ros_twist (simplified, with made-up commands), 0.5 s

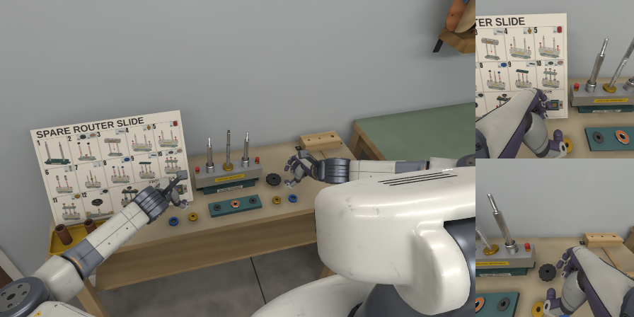R 652 -171 76, 19 53 -82, 94 -34 0, 27, tips 16 18 108, 16 76 109, 7 44 74, -10 40 66, -21 39 59. L 639 168 85, 16 -54 -83, -96 -29 0, 28, tips 16 -18 107, 16 -77 108, 7 -44 74, -10 -40 66, -21 -39 59. Base. Camera -32 203 890, 69 -21 -70, -26 -97 4

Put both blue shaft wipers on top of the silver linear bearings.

right_twist: {linear: {x: -0.073, y: -0.085, z: -0.069}, angular: {x: 0.00, y: 0.00, z: 0.06}}
right_gripper: {position: 0.028}
right_thumb: {thumb_x: 0.000, thumb_y: -0.001, thumb_z: -0.003}
right_index: {index_x: 0.001, index_y: -0.002, index_z: -0.003}
right_middle: {middle_x: 0.000, middle_y: 0.001, middle_z: 0.000}
right_ring: {ring_x: 0.000, ring_y: -0.001, ring_z: 0.000}
right_little: {little_x: -0.001, little_y: 0.000, little_z: -0.001}
left_twist: {linear: {x: -0.052, y: 0.101, z: -0.086}, angular: {x: 0.00, y: 0.00, z: 0.00}}
left_gripper: {position: 0.026}
left_thumb: {thumb_x: 0.000, thumb_y: 0.000, thumb_z: 0.000}
left_index: {index_x: 0.000, index_y: 0.004, index_z: -0.002}
left_middle: {middle_x: 0.000, middle_y: 0.002, middle_z: 0.000}
left_ring: {ring_x: 0.000, ring_y: 0.000, ring_z: 0.002}
left_little: {little_x: -0.001, little_y: -0.002, little_z: 0.000}
cmd_vel: {linear: {x: 0.000, y: 0.000}, angular: {z: 0.000}}
